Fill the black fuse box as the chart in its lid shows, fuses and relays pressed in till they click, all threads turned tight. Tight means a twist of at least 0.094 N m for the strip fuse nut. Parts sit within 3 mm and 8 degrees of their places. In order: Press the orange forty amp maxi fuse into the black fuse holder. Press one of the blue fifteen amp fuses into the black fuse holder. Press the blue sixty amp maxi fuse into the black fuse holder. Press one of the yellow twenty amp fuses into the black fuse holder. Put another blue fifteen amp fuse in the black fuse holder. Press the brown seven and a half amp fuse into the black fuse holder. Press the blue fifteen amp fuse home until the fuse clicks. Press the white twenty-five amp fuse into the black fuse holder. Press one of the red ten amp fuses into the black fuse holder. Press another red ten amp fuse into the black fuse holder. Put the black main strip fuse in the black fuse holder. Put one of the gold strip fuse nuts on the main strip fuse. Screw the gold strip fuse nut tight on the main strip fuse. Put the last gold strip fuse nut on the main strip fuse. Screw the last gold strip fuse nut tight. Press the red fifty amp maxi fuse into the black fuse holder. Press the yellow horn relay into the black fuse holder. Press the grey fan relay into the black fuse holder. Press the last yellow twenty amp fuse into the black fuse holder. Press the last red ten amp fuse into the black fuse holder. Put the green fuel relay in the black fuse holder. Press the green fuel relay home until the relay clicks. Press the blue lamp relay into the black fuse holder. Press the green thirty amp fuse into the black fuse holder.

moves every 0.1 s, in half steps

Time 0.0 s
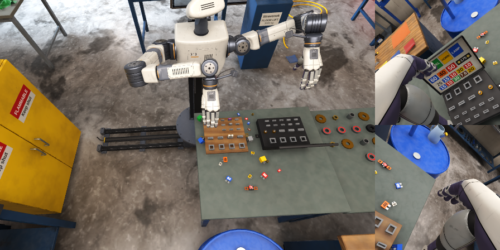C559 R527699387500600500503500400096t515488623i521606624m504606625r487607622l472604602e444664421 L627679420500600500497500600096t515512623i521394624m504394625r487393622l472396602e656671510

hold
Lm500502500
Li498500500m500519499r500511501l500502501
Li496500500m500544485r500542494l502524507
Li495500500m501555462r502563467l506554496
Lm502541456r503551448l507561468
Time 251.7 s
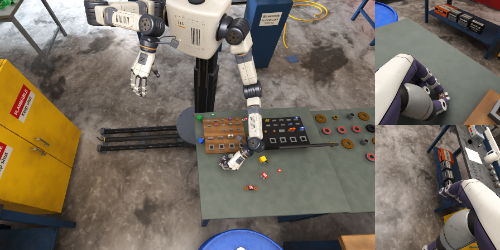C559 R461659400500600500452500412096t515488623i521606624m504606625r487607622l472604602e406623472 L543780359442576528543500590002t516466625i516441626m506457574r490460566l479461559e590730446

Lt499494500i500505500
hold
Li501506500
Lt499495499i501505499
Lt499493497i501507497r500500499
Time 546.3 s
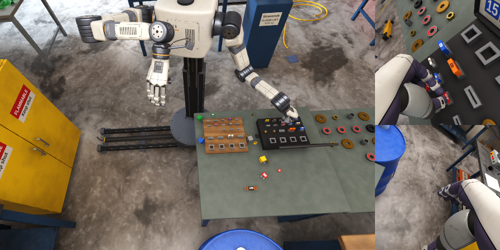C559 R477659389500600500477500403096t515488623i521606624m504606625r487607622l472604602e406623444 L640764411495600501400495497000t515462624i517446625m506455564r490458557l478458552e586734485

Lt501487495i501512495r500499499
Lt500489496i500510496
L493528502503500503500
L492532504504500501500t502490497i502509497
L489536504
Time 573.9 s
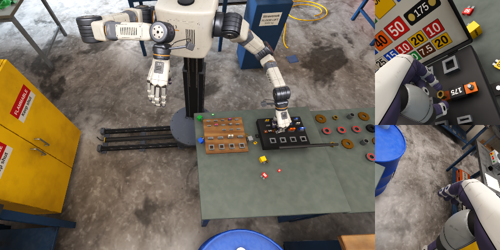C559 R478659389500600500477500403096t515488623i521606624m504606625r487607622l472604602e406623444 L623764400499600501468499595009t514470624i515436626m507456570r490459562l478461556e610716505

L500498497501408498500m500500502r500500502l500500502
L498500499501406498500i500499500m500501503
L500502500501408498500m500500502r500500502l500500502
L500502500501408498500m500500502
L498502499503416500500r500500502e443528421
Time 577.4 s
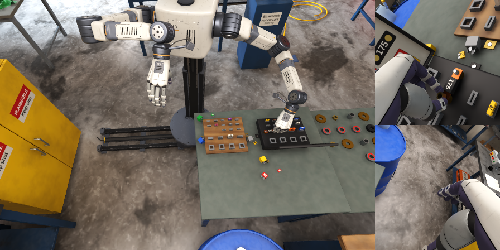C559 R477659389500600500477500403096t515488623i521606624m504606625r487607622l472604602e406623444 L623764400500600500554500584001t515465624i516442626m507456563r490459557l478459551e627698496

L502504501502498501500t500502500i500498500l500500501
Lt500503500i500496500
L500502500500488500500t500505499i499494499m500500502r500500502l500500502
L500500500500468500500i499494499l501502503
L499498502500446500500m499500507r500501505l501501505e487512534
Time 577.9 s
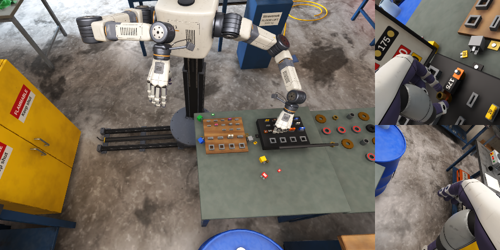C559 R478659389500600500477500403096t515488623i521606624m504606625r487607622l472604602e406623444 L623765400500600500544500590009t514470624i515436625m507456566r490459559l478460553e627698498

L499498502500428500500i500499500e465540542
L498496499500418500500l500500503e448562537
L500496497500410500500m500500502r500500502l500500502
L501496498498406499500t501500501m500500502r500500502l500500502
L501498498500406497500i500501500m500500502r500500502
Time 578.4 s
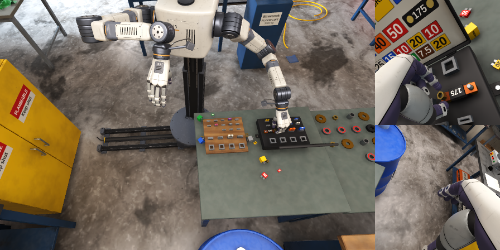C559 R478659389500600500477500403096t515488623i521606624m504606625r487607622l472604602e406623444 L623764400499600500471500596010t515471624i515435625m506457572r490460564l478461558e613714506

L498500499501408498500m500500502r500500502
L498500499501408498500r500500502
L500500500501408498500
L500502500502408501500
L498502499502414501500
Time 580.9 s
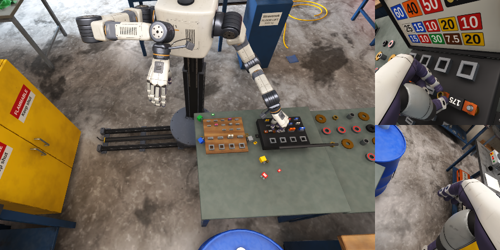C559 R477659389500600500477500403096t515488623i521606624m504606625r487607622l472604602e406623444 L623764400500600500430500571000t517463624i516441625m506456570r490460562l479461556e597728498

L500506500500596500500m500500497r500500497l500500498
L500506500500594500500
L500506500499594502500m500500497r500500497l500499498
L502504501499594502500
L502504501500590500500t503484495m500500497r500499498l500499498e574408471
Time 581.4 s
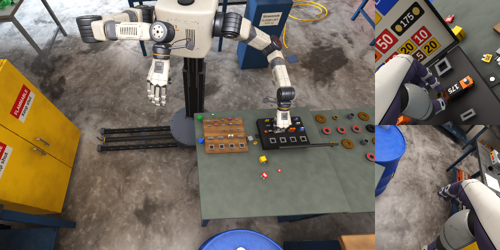C559 R478659389500600500477500403096t515488623i521606624m504606625r487607622l472604602e406623444 L623764400500600500508500600000t514463624i517441625m506456566r490460558l479460553e621704505

L503504500500584500500
L501504498499570502500m500499498r499499499l500499498
L501504498500554503500
L500504500502534501500
Lt502487496i501511496r500499499
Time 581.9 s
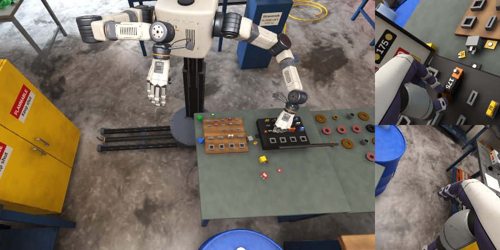C559 R477659389500600500477500403096t515488623i521606624m504606625r487607622l472604602e406623444 L623764400500600500553500585001t515464624i517442625m506455564r490459557l478459551e628696496

Lt500496499i500504499r500499500
L500504500500500500500t500501500i500499500r500500501
L500504500500498500500t500503500i500497500r500501501
L500504500500492500500t500504500i500496500
L500502500500474500500i500496500
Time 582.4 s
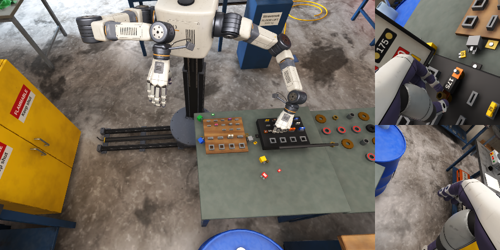C559 R478659389500600500477500403096t515488623i521606624m504606625r487607622l472604602e406623444 L623765399500600500550500587006t515468624i516439625m507455564r490459557l478459551e628696497

L500500500500454500500i500497500e493506530
L499498502500434500500i500498500e472534539
L497496503500422500500t500501500m500501505r500500502l500501504e455558541
L498494499500414500500i499500501m500500506r500502503l500501503
L500496497498410499500t500501500m500500506r500501506l501502506e426586514
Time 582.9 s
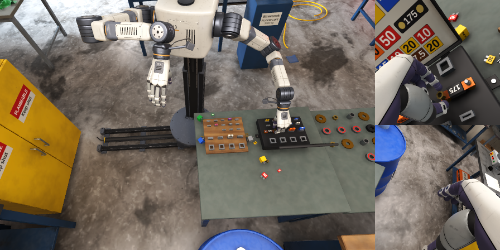C559 R478659389500600500477500403096t515488623i521606624m504606625r487607622l472604602e406623444 L623764400499600500486500599009t515470624i516436626m507456568r490460560l478460554e620706505

L501498498498408499500t500501500i499500500m500499504l500500503
L501500498500408500500m500500502l500500503
L498502499501406498500m500500502r500500502l500500502
L498502499501406498500m500500502r500500502
L498500499503406500500
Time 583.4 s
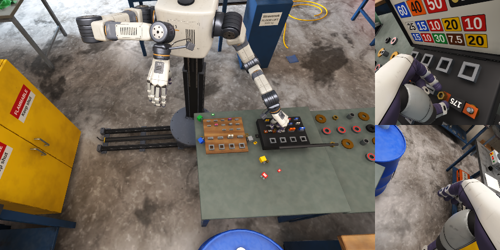C559 R478659389500600500477500403096t515488623i521606624m504606625r487607622l472604602e406623444 L623764400500600499421501562009t515470624i515436625m507456572r490460565l478460558e596728498

L500500500503408500500m500500502l501500501e433542418
L498502499503422500500
L500502500503442500500r500500501
L500502500501468498500m500501501
L499502502501488498500
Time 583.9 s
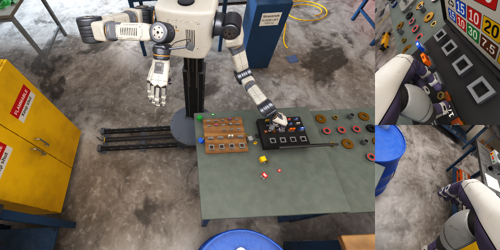C559 R478659389500600500477500403096t515488623i521606624m504606625r487607622l472604602e406623444 L623764399500600499400500505009t515470624i515436625m507456574r490460566l479460559e584735482

hold
hold
L501504498502502501500
L501506498t500495500i500504500
L503506500500502503500
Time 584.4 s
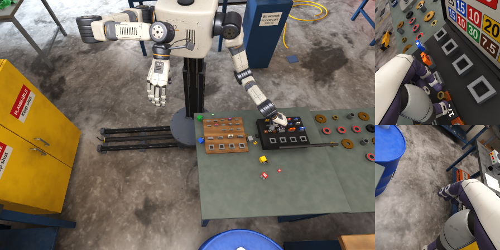C559 R477659389500600500477500403096t515488623i521606624m504606625r487607622l472604602e406623444 L623764400500600500400500505007t515470625i515438625m507457575r490460566l479460559e584735481

L503506500502504501500i500505500
Lt500494500i500505500
L500506500500506500500i500503500
L500506500500530500500t500498500
L502508501500558500500t501493497i501508497m499500499r500499499e542484559
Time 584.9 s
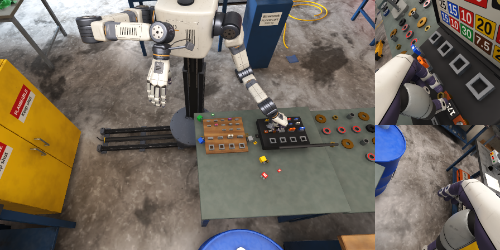C559 R477659389500600500477500403096t515488623i521606624m504606625r487607622l472604602e406623444 L623764399500600500402500521002t515465625i515440626m507457575r490460566l479460559e585735484

L502508501500584500500t501487495i503515495m500500497r500500497l500500497e564468579
L502508501500600500500t500483494i503518493e579450587
L502506501500610500500m500500497r500500497e594432581
L502508501500610500500m500500497r500500497l501499498
L502508501500608500500m500500497r500500497l501499498
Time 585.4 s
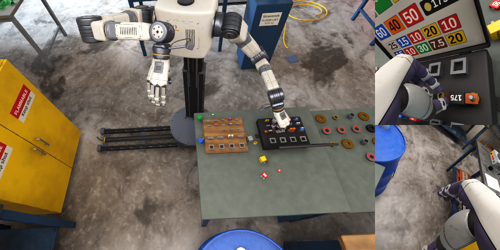C559 R477659389500600500477500403096t515488623i521606624m504606625r487607622l472604602e406623444 L623764400500600501457499590000t516464624i516442625m506456570r490460562l479460556e607720503

L500506503499604502500m500500497r500500497l500499498
L500504503500596503500
L502506501502588501500m500500497r500499497l500500498e566414471
L502506501500582500500
L502504501499572502500t502484494m500500497r500499498l500499498
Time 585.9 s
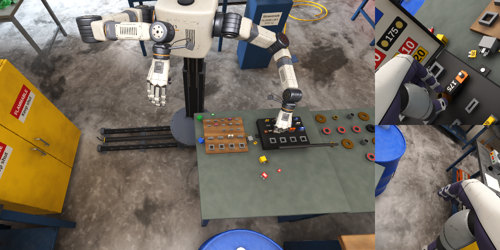C559 R477659389500600500477500403096t515488623i521606624m504606625r487607622l472604602e406623444 L623764400501600501537499593000t515464624i516442625m507456566r490459558l479459553e627697500

L503504500499556502500
L503504500499532502500m500500497r500499499l500499498
Lt501489496i502511496m500500499l500500499
Lt499497499i500502499m500500501l500501500
Lt499501500i500498500r500501501l500501501
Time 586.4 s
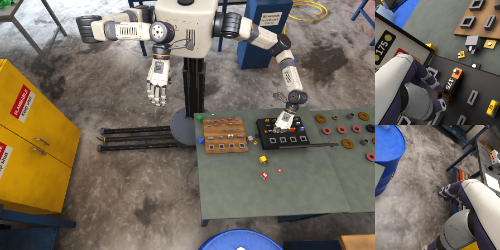C559 R477659389500600500477500403096t515488623i521606624m504606625r487607622l472604602e406623444 L623764400500600500554500584001t515465624i516441625m507456565r490458557l478459551e628696496

L502504501500498500500t499504500i499497500
L500504500500490500500t499505500i499495500m500500501r500501501l501500501
L500500500500470500500t500505500i499495500m500500502r500500502l500500502
L500498500502448501500t500503500r499499505l501501505e491508529
L499496502500432500500i500499500m500502504r499500505e472536539
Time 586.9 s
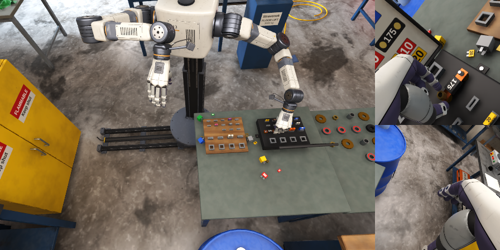C559 R478659389500600500477500403096t515488623i521606624m504606625r487607622l472604602e406623444 L623765400500600501530499596010t514471624i515435625m507456567r490459561l479460555e627696500

L499498502500420500500m500502504l500500503e455558538
L498496499500412500500m500501504r500500502l500500502
L500496497500410500500r500500502l500500502e426588511
L501498498500408497500m500500502r500500502
L501500498501406498500m499499502r500500502
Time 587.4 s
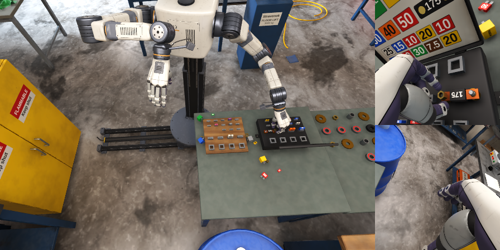C559 R478659389500600500477500403096t515488623i521606624m504606625r487607622l472604602e406623444 L623764400500600500452500587009t515471624i515435625m507458572r490459565l478460559e610717505

L500500497501406498500l500501501
L498500499501406498500
L500500500501408498500m500499501
L500502500503412500500m500499501l501500500e436538421
L498502499503428500500
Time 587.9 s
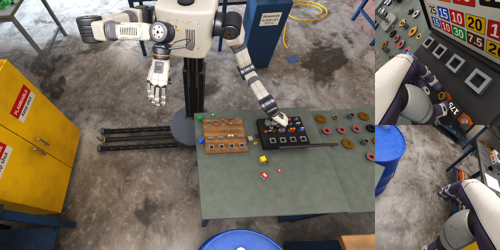C559 R477659389500600500477500403096t515488623i521606624m504606625r487607622l472604602e406623444 L623764400499600500403500523010t515471624i515435625m506457574r490459566l479461560e590733489

L498502499503446500500
L499502502502472501500
L500500500500490500500
hold
hold
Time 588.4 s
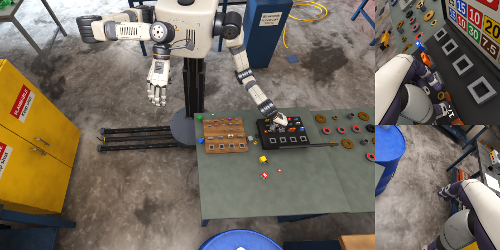C559 R478659389500600500477500403096t515488623i521606624m504606625r487607622l472604602e406623444 L623764400499600500400499504010t515471624i515435625m506456574r490459566l479461559e585735481

L499504502501492498500
L499508502501486498500t500496500i500505500
hold
Li501505500
Lt501496500i500502500
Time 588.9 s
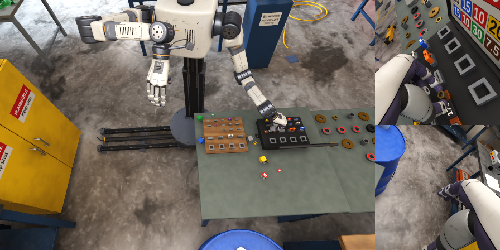C559 R477659389500600500477500403096t515488623i521606624m504606625r487607622l472604602e406623444 L623764400500600500400500498005t514468624i516439626m506456574r490459566l479461559e583735479

L503506500500506500500i500501500
L503506500500526500500t501496500
L502508501501550498500t501495500e537488552
L502508501501574498500e556476573
L503508503502590501500t500498499i501506498e569462583
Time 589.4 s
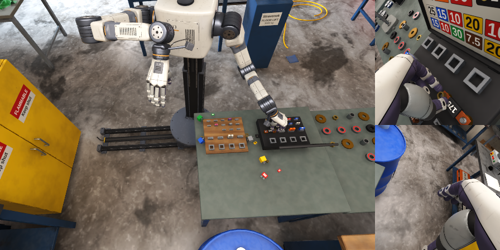C559 R477659389500600500477500403096t515488623i521606624m504606625r487607622l472604602e406623444 L623764399501600500408501539001t517464624i515438626m506456574r490459566l479461559e590733489

L503508503502596501500t499493497i502513496m500500498r500500498l500500498e577450582
L503508503500596500500t498487495i503519494m500500497r500500497e582438571
L502508501500596500500t498485494i503519493m500500497l501500497e588424557
L502508504500596500500t497485495m500500497r500500497
L503506505500596500500i503516494m500500497r500500497l501499498
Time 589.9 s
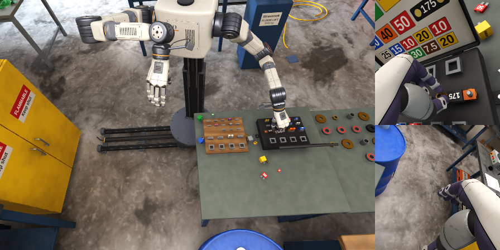C559 R477659389500600500477500403096t515488623i521606624m504606625r487607622l472604602e406623444 L622764399501600500470500596000t519462623i516443625m506456570r490459562l479461556e612715505

L506506505500594500500m500500497l500500498
L507506504499586502500t496488496m500500497r500500497l500500498e573402478
L506504502499582502500e548432464
L506504499500574500500m500500497r500499497l500499498
L506504499500560500500
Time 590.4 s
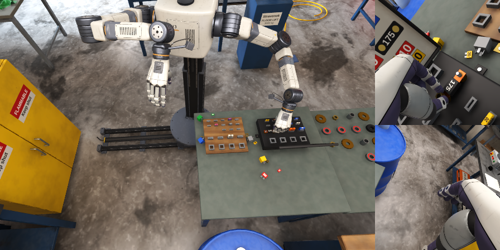C559 R477659389500600500477500403096t515488623i521606624m504606625r487607622l472604602e406623444 L623764400500600500542500591000t518463624i516443625m506456566r490459558l479460553e629694499

L506504499500542500500t497487495m500500497r500499498l500499498
L504504501500522500500
Lt497493498i501508497m500500499
L503506500t499500500i500501500m500500501r500500501l500500501
L503506500500500500500t499503500i500498500
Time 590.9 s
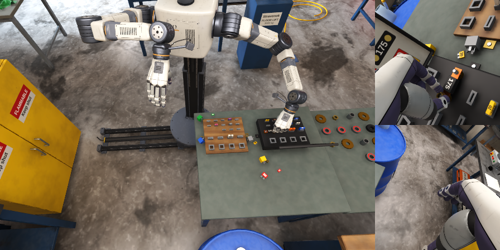C559 R477659389500600500477500403096t515488623i521606624m504606625r487607622l472604602e406623444 L623764400500600500554500584000t520463624i516442625m506456564r490459557l478459552e629694496

L503504500500498500500t499504500i500496500
L503504500500484500500t498505500i500496500
L503502500500464500500
L499500502502444501500i499497500e490510534
L497496500500430500500e472538539
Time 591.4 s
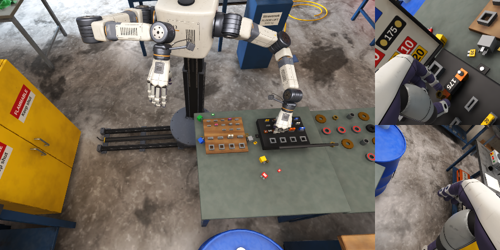C559 R478659389500600500477500403096t515488623i521606624m504606625r487607622l472604602e406623444 L623765400500600501526499597007t518469624i515436626m506456565r490459558l478459553e628695500

L497496500500422500500
L500496500500414500500t499501500m500500502r500500502l501501502e437582528
L503496497498408499500t498501500l501501504
L503498497498406499500m500501507r500503504l500500503
L500500497501408498500t498501501r500502504l500500503
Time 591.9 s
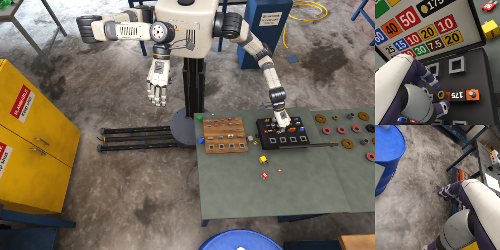C559 R478659389500600500477500403096t515488623i521606624m504606625r487607622l472604602e406623444 L623764400500600500448500586008t516470624i515435625m506457570r490460562l478460556e611716505

L498500499501406498500m500500505
L498500499501406498500r500500502l500500502
L500502500501408498500m500500502
L500502500503412500500m500500502r500499501l500500501e439538420
L498502499503430500500r500499501
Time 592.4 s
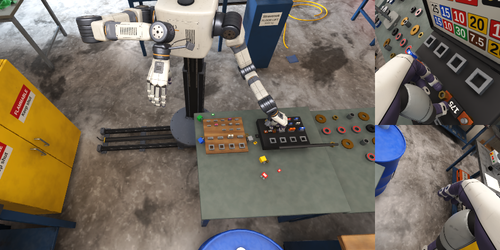C559 R477659389500600500477500403096t515488623i521606624m504606625r487607622l472604602e406623444 L623764400500600500402500520009t514471625i515435625m507457574r490460565l478460559e590733489

L500502497503452500500r500499501
L500502500502476501500
L502502501500492500500r500500501l501501501
Lt500500499
hold
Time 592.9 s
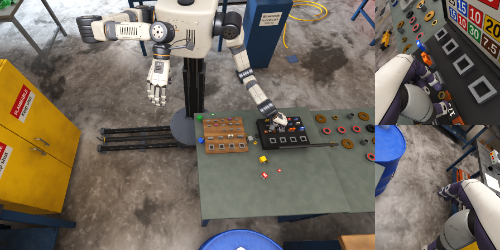C559 R478659389500600500477500403096t515488623i521606624m504606625r487607622l472604602e406623444 L623764400500600500400500504009t515470625i515435625m507457574r490460566l479461560e586734482

hold
L498502499501510498500
L500502500501522498500
L500504500502534501500t500501501
L502506501502540501500
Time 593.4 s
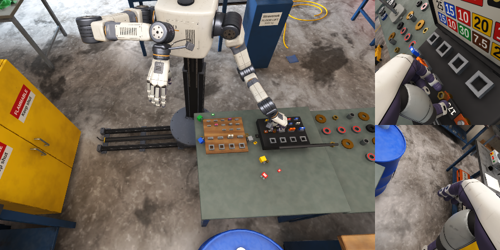C559 R477659389500600500477500403096t515488623i521606624m504606625r487607622l472604602e406623444 L623764400500600501403500523008t515469624i515435625m507457574r490460566l479461560e589733486

L500506500500534500500
L500508500500524500500t500497501i501505500
L500508500499512502500t499497500
L500508500500506500500t499496500i500505500
Lt499495500i500505500
